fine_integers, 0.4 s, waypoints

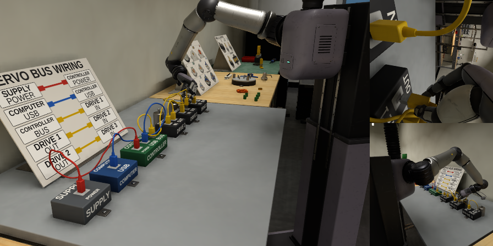R 411 -248 903, 31 59 -74, -83 56 10, 4, tips 13 27 104, 14 50 106, 6 38 52, -8 36 46. Base. Camera 650 974 1209, -18 -93 -31, -98 19 0
41087,-24829,90284,-11266,22185,5547,391,1252,2717,10439,1441,4955,10581,582,3781,5239,-821,3604,4646,0,0,0

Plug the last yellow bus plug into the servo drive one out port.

41256,-24925,89137,-10953,22302,5463,0,1646,4951,9588,1722,2727,9514,582,3784,5232,-819,3607,4639,2,-23,0
